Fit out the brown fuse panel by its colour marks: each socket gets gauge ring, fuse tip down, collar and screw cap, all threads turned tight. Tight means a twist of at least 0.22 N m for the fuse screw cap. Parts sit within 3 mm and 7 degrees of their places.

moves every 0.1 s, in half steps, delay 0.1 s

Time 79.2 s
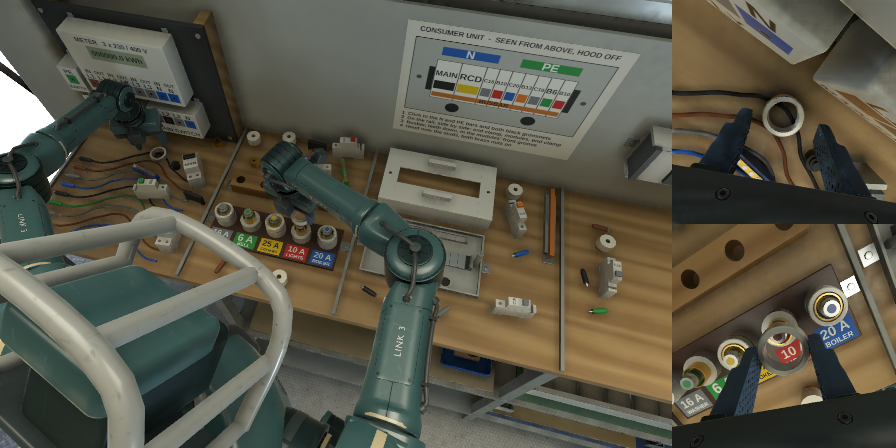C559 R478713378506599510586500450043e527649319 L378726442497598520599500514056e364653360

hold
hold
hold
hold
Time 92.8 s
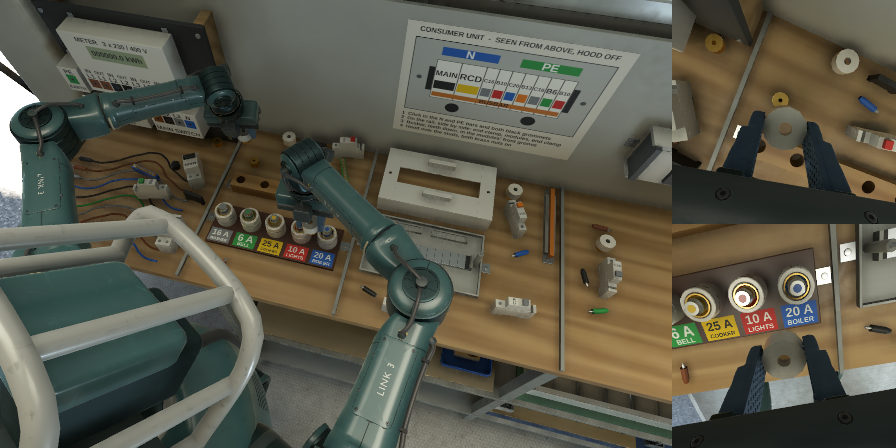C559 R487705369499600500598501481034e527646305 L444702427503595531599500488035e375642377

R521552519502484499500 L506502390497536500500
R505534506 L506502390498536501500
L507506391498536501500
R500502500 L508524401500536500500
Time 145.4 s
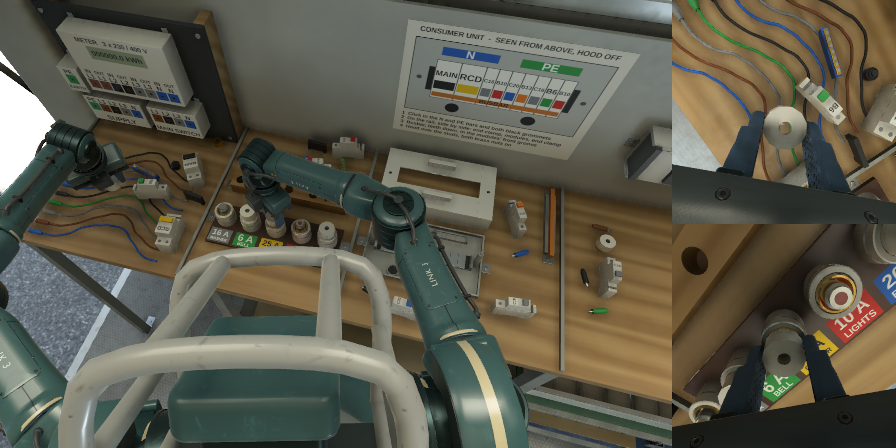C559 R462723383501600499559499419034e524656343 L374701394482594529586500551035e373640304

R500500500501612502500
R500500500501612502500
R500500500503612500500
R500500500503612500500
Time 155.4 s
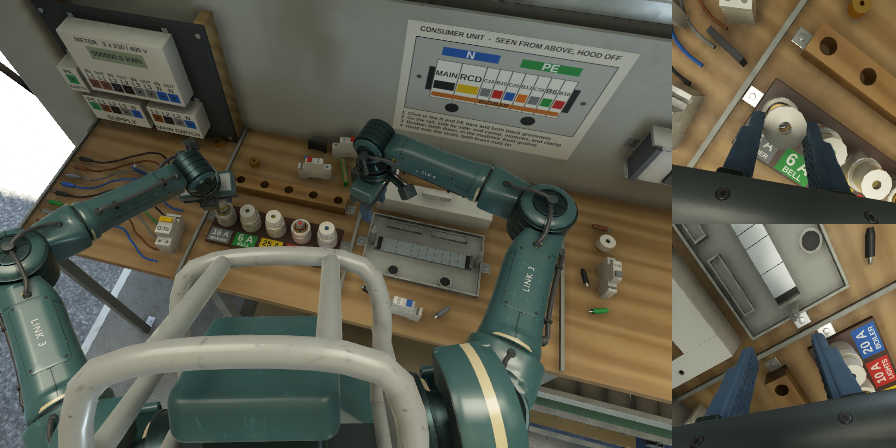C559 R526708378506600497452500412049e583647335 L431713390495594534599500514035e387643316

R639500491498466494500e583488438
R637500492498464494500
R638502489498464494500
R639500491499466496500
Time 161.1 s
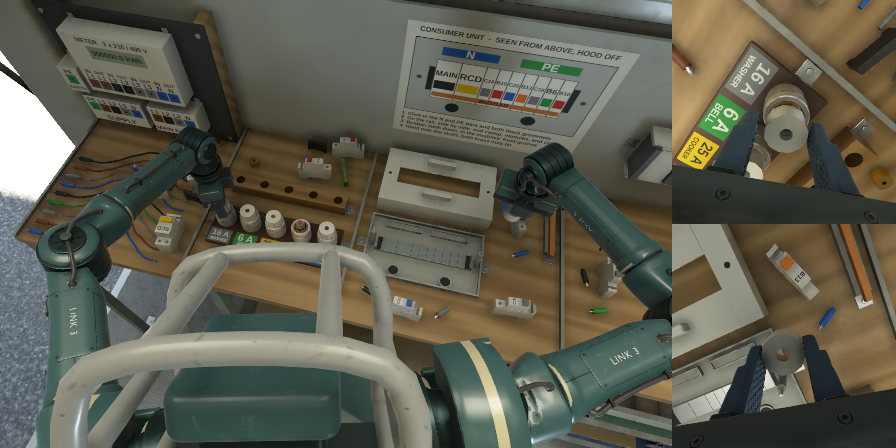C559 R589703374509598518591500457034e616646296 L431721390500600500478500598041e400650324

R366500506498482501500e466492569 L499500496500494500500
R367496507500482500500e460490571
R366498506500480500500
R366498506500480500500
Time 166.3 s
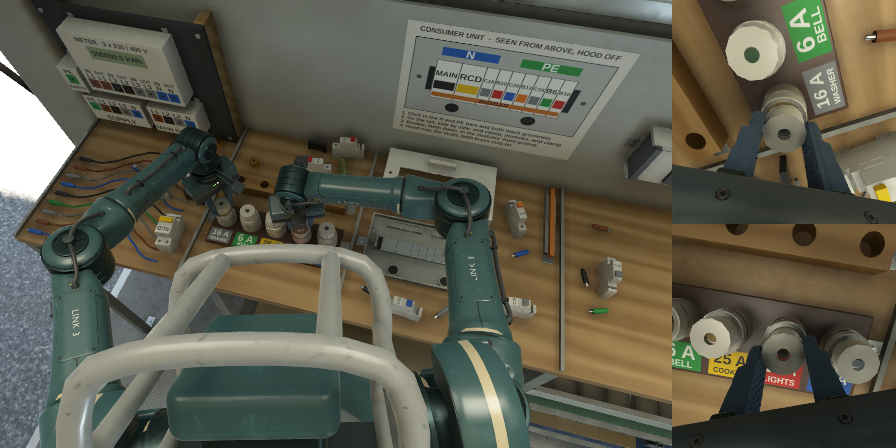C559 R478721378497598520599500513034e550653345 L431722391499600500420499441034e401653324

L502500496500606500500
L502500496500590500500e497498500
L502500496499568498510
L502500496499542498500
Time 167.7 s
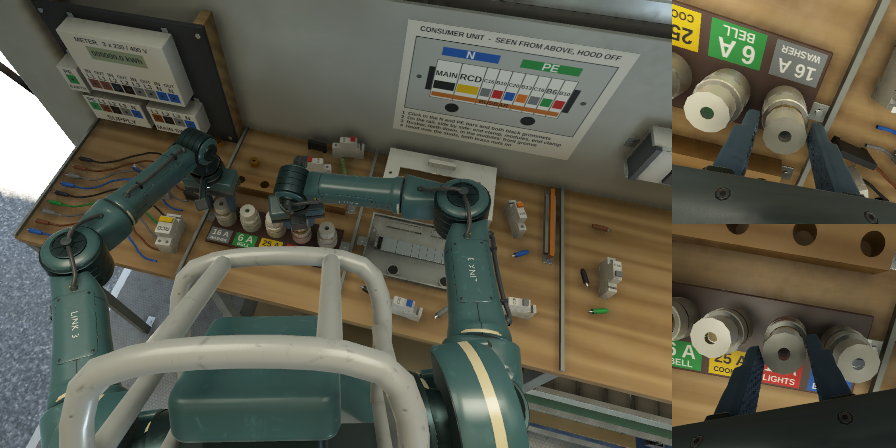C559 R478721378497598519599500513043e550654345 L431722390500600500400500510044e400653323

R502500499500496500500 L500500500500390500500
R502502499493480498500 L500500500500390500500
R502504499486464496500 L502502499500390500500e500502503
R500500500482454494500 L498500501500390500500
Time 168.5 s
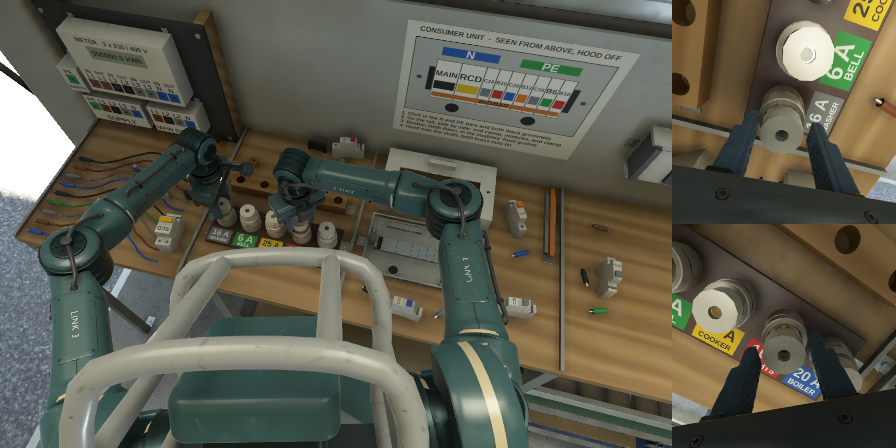C559 R478721378499600501582500557044e545653346 L431721391500600500501500400044e400652324

R502504499497482497460 L500502500500392500500
R501500502500490500460 L500498500500390500500e498498501
R501500502500492500460 L500500500499390498500
R497500500500496500465 L501498502500390500500
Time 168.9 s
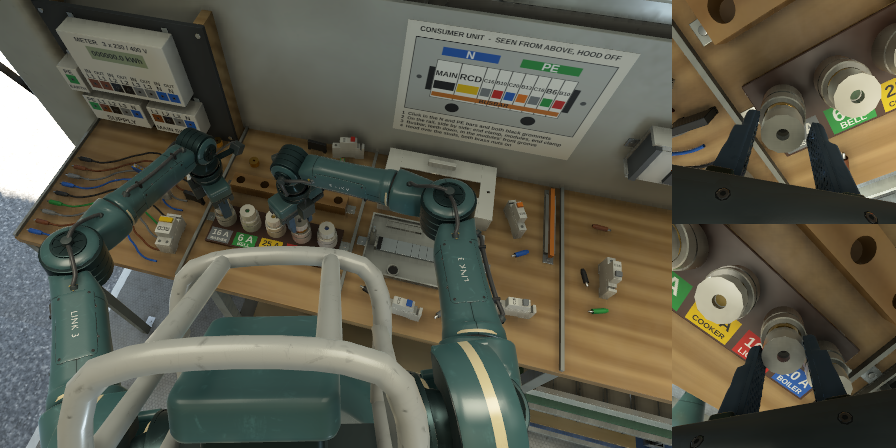C559 R478721378500600500575500566034e544654346 L431722391500600500571500430044e400653324

L500498500500390500500e501496502
L500500500499390498500
L500502500499390498500e502492499
L500502500500390500500
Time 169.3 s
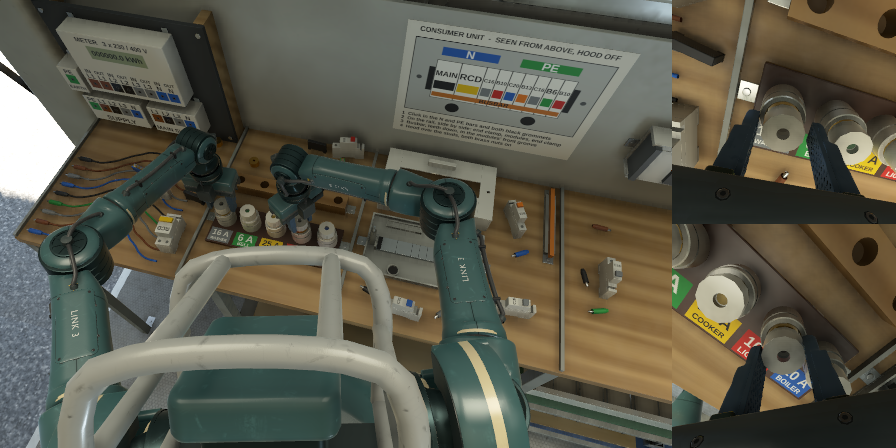C559 R478721378501600500575499566034e544654346 L431722391501600500600499491044e400652324

L500500500500392500500
L499502498499392498500
L498500501499390498500e503498503
L498498501500390500500
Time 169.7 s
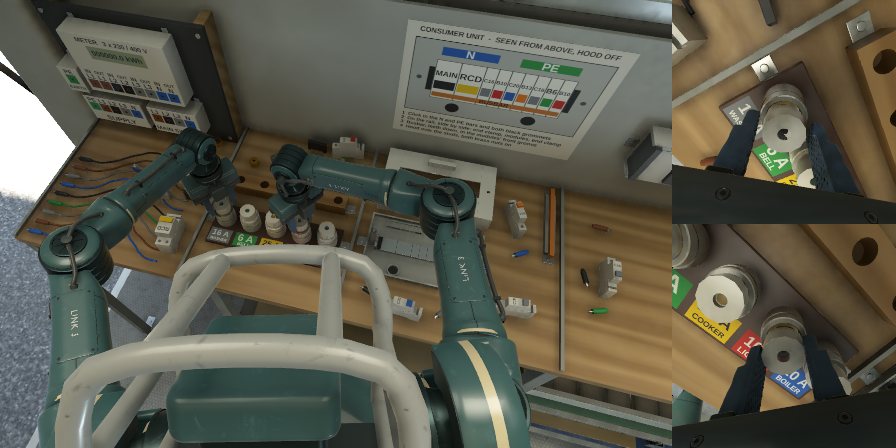C559 R478721378501600500575499566034e544654346 L431722391500600500570500571044e400652324

L500498500500390500500
L500500500500390500500e501496502
L500502500500394500500
L500500500500410500500
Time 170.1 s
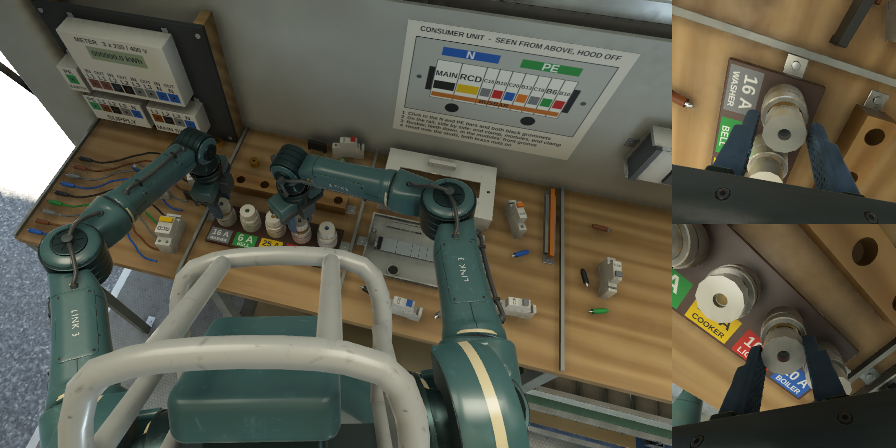C559 R478721378501600500575499566034e544654346 L431722391500600500500500600044e401651324

L500500500499432498460
L500500500499458498460
L500500500500480500460
L500500500500494500465
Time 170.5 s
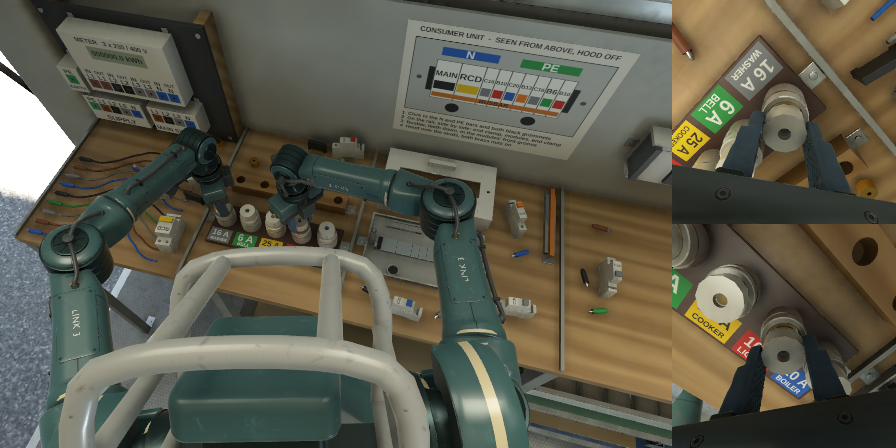C559 R478721378501600500575499566034e544654346 L431722391500600500466500594034e401652324

hold
hold
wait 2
L500500500500544500500e503492500
L500500500500588500500
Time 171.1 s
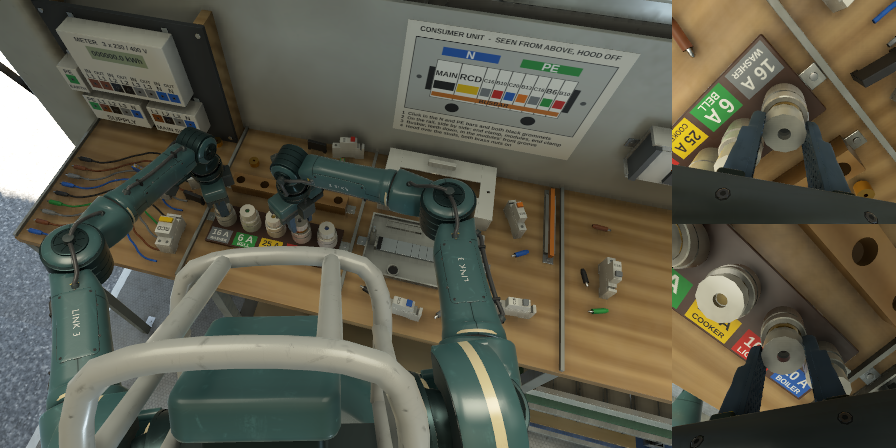C559 R478721378501600500575499566034e544654346 L431722391500600500476500597034e401651324

L500500500501608502500
R497500500500506500500 L498500501501608502500
R497500500501544502500 L498500501501610502500
R497500500501588502500 L498500501501610502500e500500503
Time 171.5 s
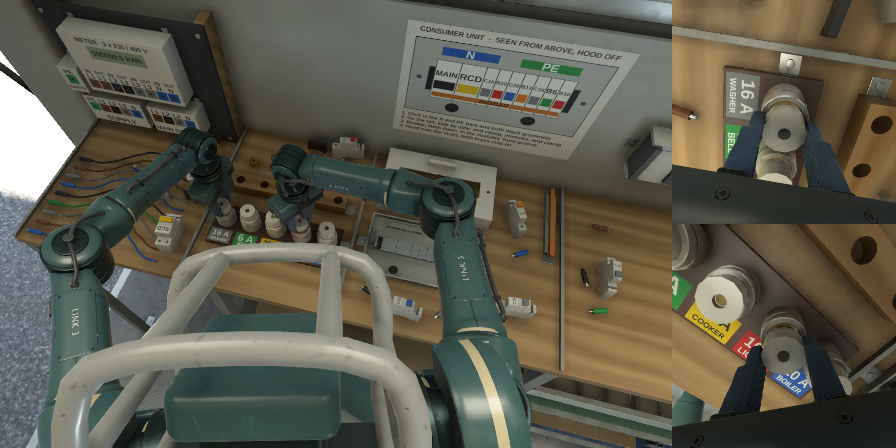C559 R478721378501600500578499563034e544653345 L431722391500600500542500591034e401652324

R499500498500612503500 L498500501501608502500
R500500500500616503500 L500500503503608500500
R500500500501616502500 L500500503502610499500e500498500
R500500500501614502500 L500500503503610500500
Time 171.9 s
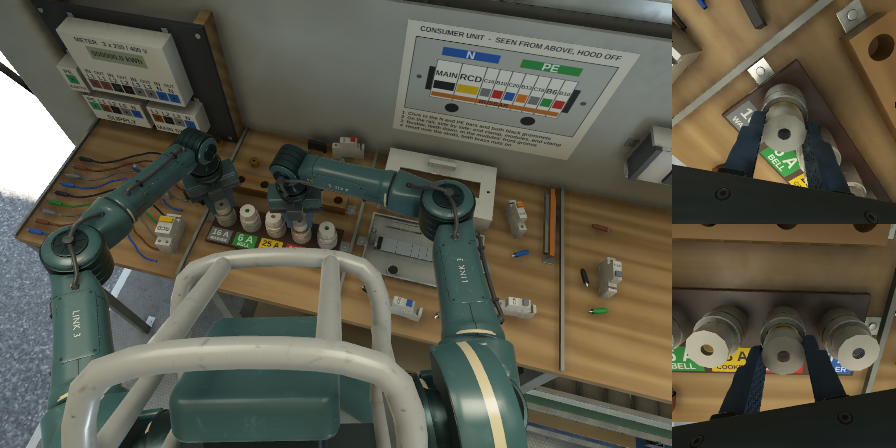C559 R478721378501600500599499490034e544655346 L431722391500600499594500535034e400652324

R500500500501614502500 L500500503503610500500
R502500499500616503500 L500500503502610499500
R503500500501616502500 L500500503502610499500e499496498
R503500500503616503500 L501500502502610499500
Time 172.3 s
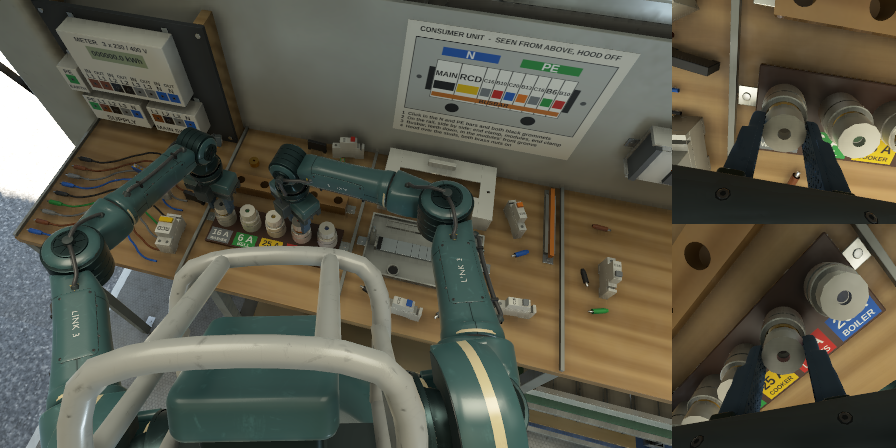C559 R477722378501600499560499420034e543655345 L431722391500600499591500458034e400653324

R504500499503614503500 L503500503502610499500
R503500497501616502500 L503500503502610499500
R503500497501616502500 L503500503502610499500
R503500497501616502500 L501500502502610499500e499498498
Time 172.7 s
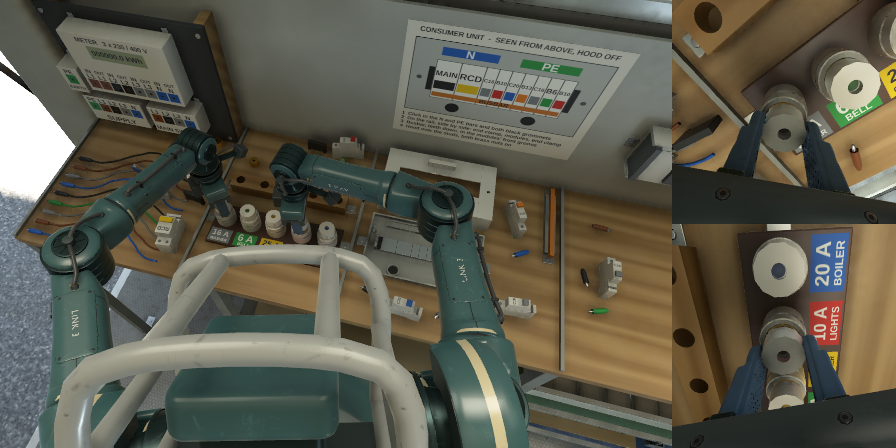C559 R477722379500600499482499402034e544656345 L431722391500600500535500406034e401653324

R505500496501614502500 L503500500502608499500
R503500495500614500500 L503500500502608499500
R503500495500614500500 L503500500502610499500
R503500495500616500500 L503500500502610499500e498500501
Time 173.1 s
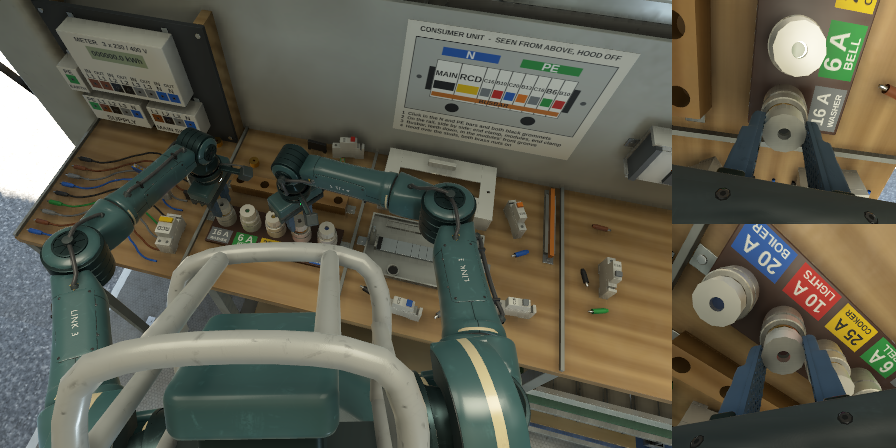C559 R478722379499600500411499455034e545657345 L431722391500600500450500413034e401653324

R503500495500614500500 L503500500502610499500
R502500493498614501500 L503500500500610500500
R501500494498614501500e500498500 L502500499500610500500
R501500494498616501500 L502500499500606500500
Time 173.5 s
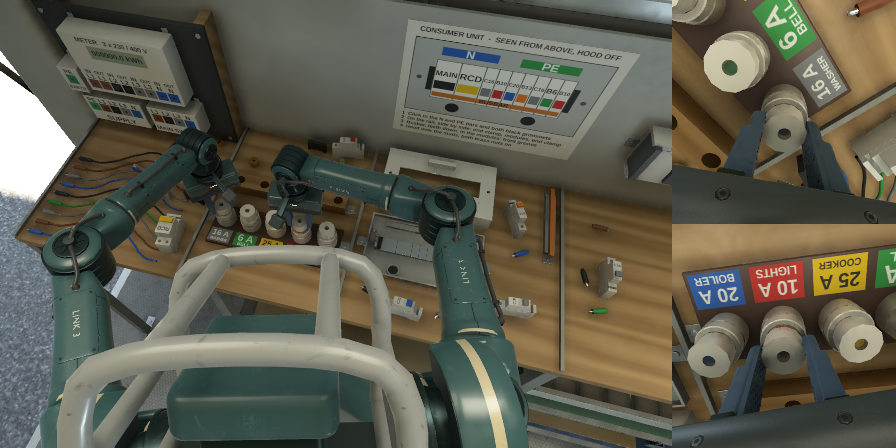C559 R478722379500600501403500525034e545658345 L431722391500600500406500465034e401654324

R501500494498616501500 L502500499500590500500
R501500494500614503500 L502500499500570500510e500496500
R499500496500614503500 L502500499500542500500
R499500496500612503500 L500498500500520500500
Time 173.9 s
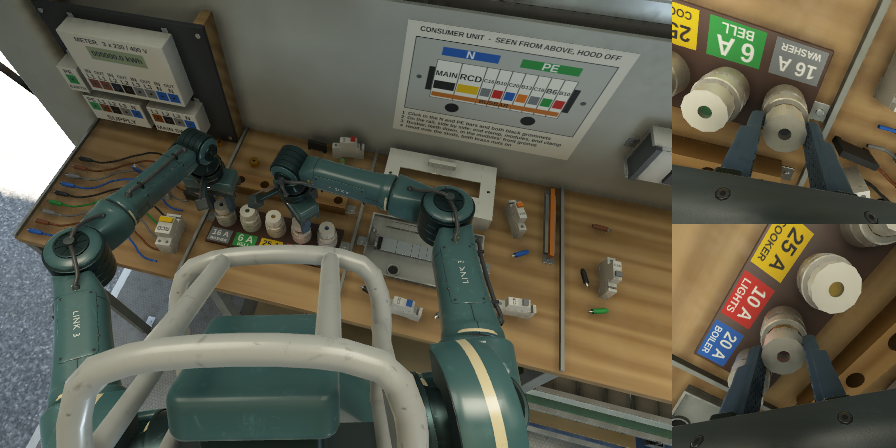C559 R478722379501600500453500588034e544658345 L431723391500600500403500523041e401654324

R497500497501594504500 L500498500
R497498497503570503510
R497498497501542502500
R497498497501520502500
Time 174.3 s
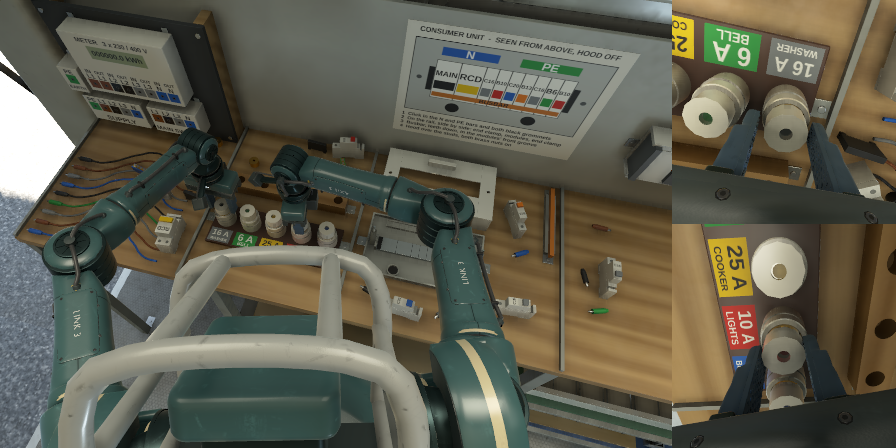C559 R478722378501600500512500599039e544660345 L431722391500600500404500528044e401653324

R500500500501508502500
hold
hold
hold
hold
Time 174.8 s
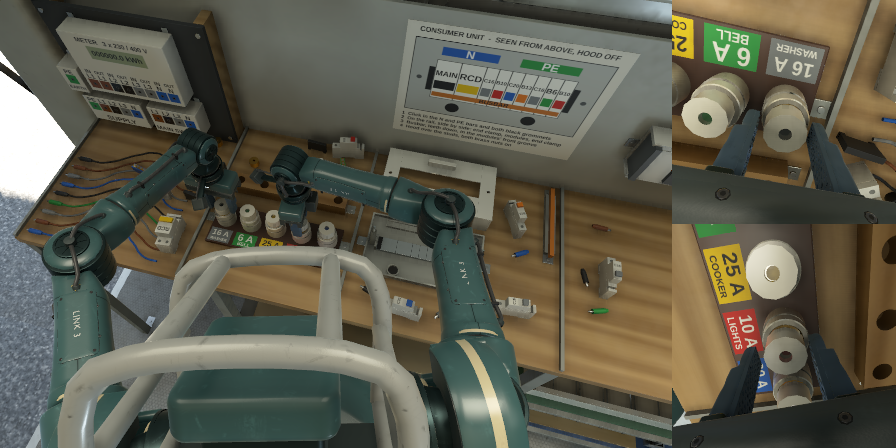C559 R478722378500600500517500598044e544660345 L431722391500600500404500528044e401653324

hold
R500500500500456500500
R500500500500412500500
R500500500500390500500
R500500500500390500500 L500500500500494500500
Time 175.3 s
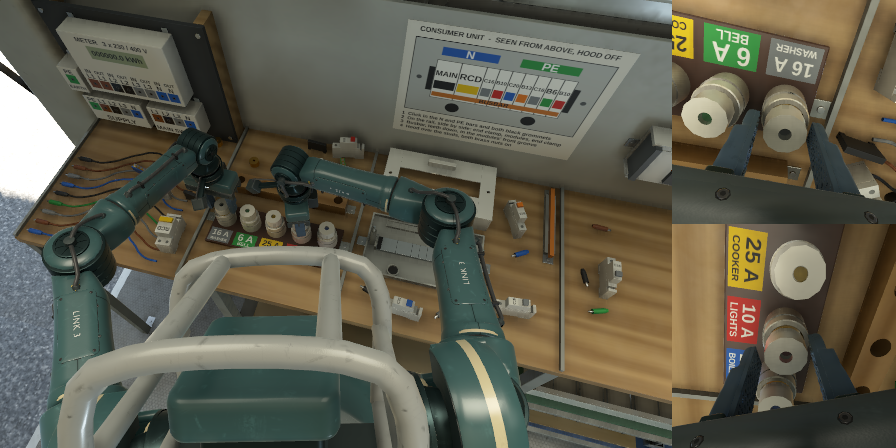C559 R478722378500600500478500598044e545659345 L431722391500600500404500528044e401653324

R500500500500390497500 L500500500500458500500
R500502500500388497500 L500500500500418500500
R500502500500388500500 L500500500500398500500
R498500501500388500500 L500500500499394498500e500498500
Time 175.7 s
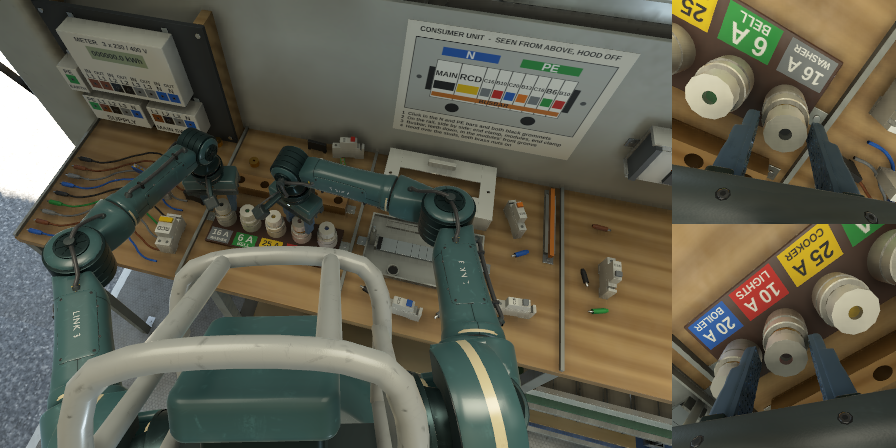C559 R478722378500600500410500543044e545658345 L431722391500600500402500480044e401654324

R500498500500390500500 L499500498500394500500
R500500500500390500500 L500500500500392500500
R501500502500388500500 L500500500500392500500e500498500
R501500502502388499500 L500500500500394500500
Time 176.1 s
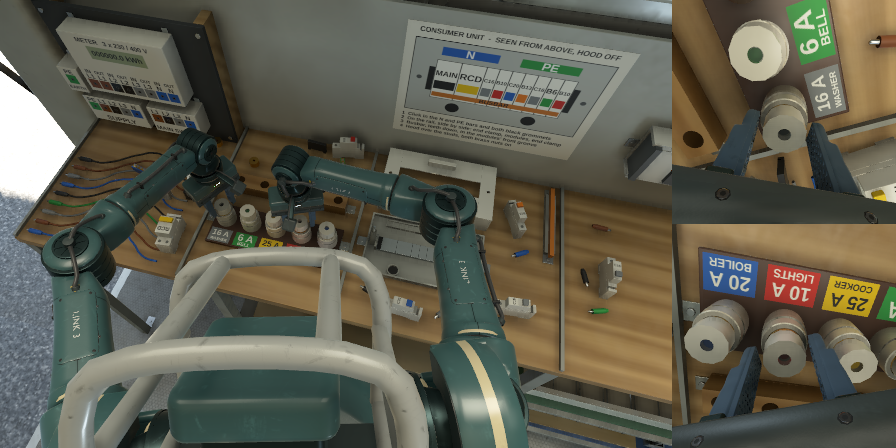C559 R478722378499600500406499466044e545657345 L431722391500600500443500418044e401654324

R500500500502390499500 L500500500500394500500
R499502498499390498500 L500500500500392500500e501498502
R500500500499390498500 L500500500499392498500
R500500500500388500500 L500498500500394500500e501494502
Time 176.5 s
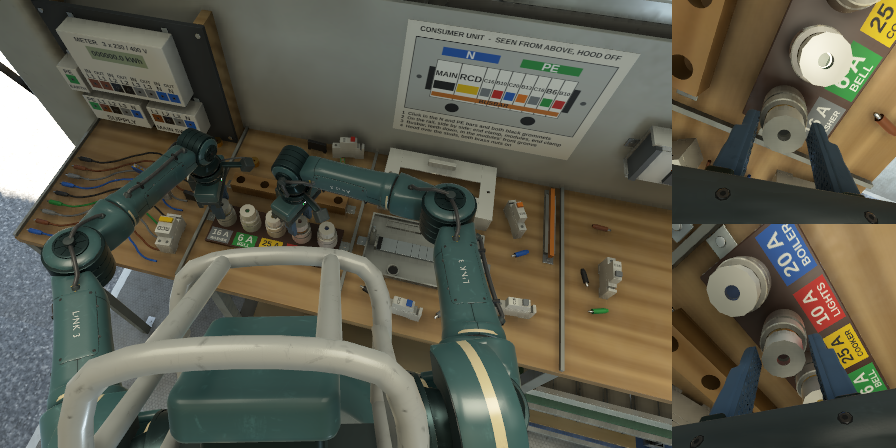C559 R478722378500600499449499414044e545657345 L431722391500600500507500400044e401654324

R500500500500388500500 L500500500500394500500
R500500500502388499500 L501500502500392500500
R500500500502390499500 L500502500500392500500e501498502
R501500502500390500500 L500500500500394500500
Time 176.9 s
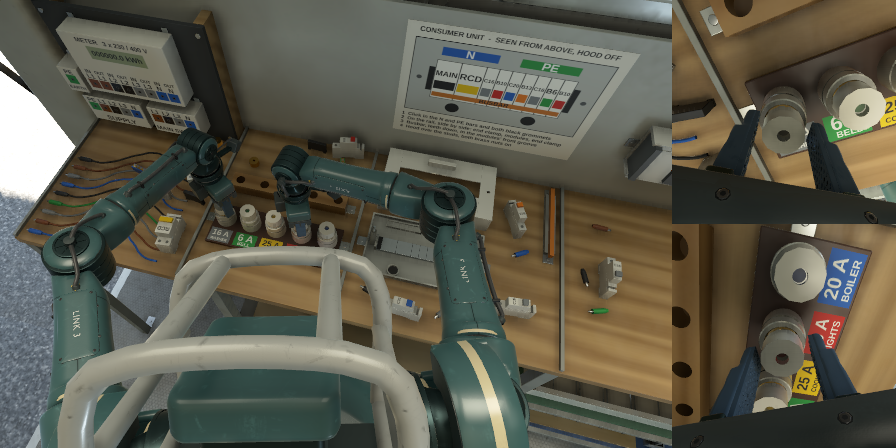C559 R478722378500600500527500404044e545656345 L431722391500600500574500433044e401653324

R500500500499390498500 L500498500500394500500
R498500501499390498500 L499500498499394498500e500496500
R498500501500388500500 L499502498499392498500
R500500500500388500500 L500500500500392500500
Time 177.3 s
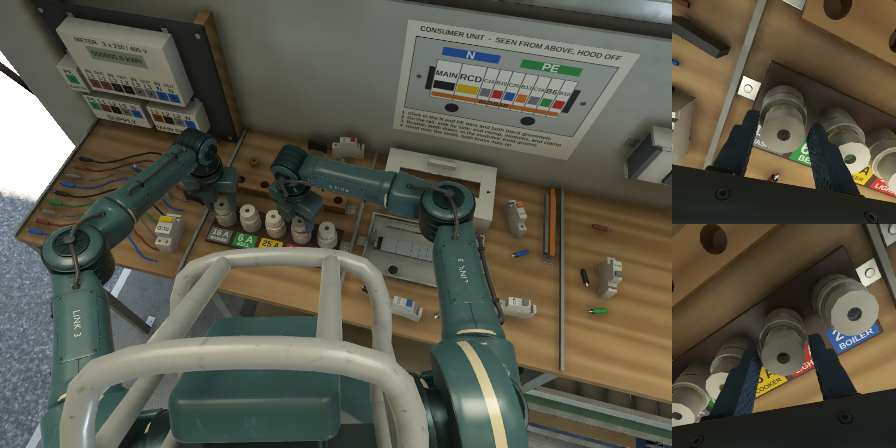C559 R478722379500600499587500451044e544656345 L431722391500600500600500503044e401653324

R502502499502390499500 L500500500500394500500
R500500500502390499500 L500500500500394500500e500494500
R500500500500388500500 L500500500500392500500
R500500500499392498500 L501500502500396500500
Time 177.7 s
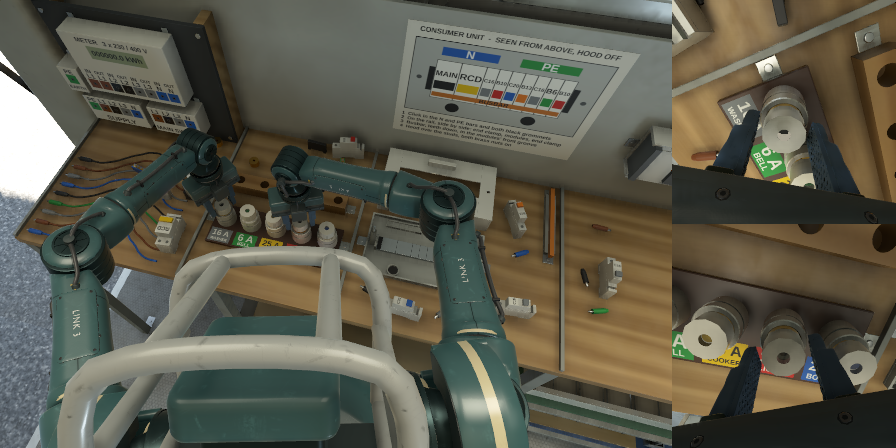C559 R478722378500600500596500528044e544655345 L431722391500600500570500572044e401652324

R501502502499410498500 L500500500500412500500
R498500501502430499460 L499500498500434500460
R500500500500458500460 L500500500500460500460
R500500500500480500460 L500500500500480500461
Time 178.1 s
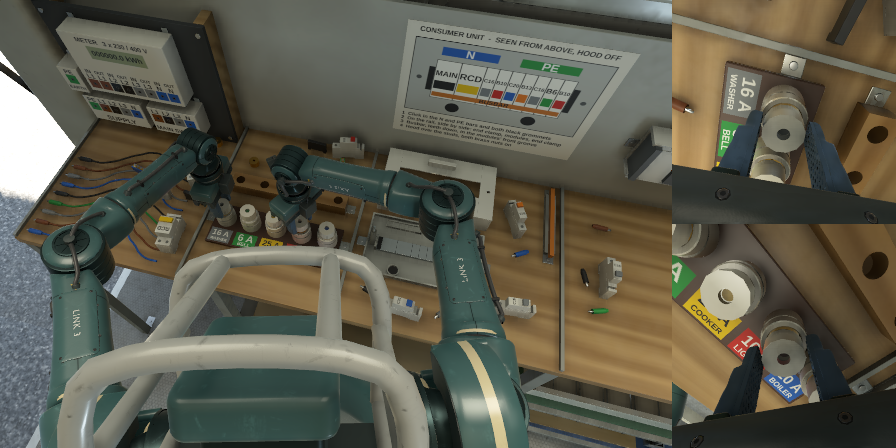C559 R478722379500600500563500577035e544655345 L431722391500600500520500598035e401652324

hold
R500500500500498500500
hold
hold
L501500502500546500500e503492500
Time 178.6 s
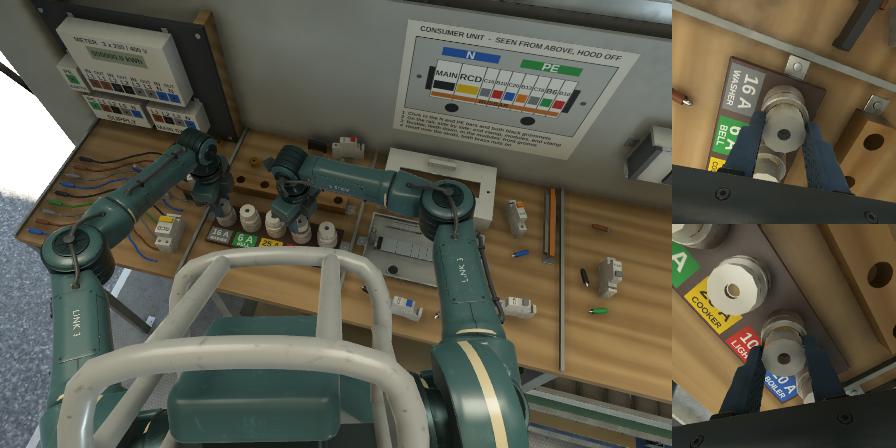C559 R478722379500600500559500580034e544655345 L431722391500600500515500599034e401652324

L501500502500592500500
L501500502500614500500
L500500500500616500500
L500500500500616500500e499498498
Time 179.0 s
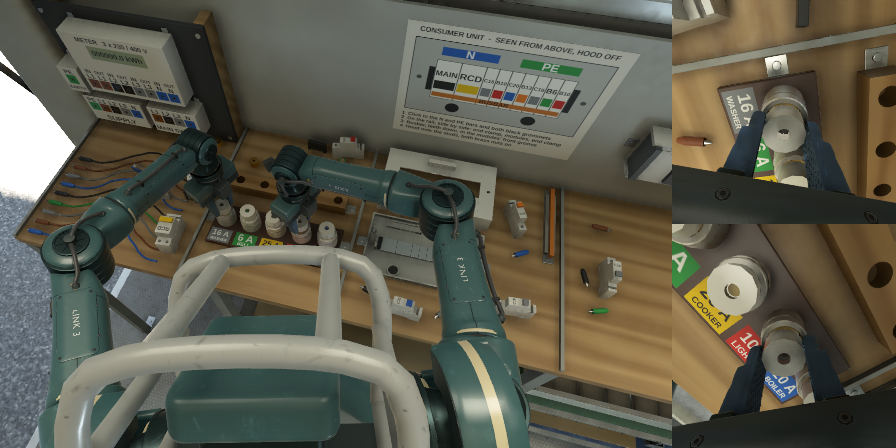C559 R478722379500600500559500580034e544654345 L431722391500600500569500572034e401652324

L501500502500616500500
L501500502500616500500
L501500502500616500500
L501500502500614500500e499502498
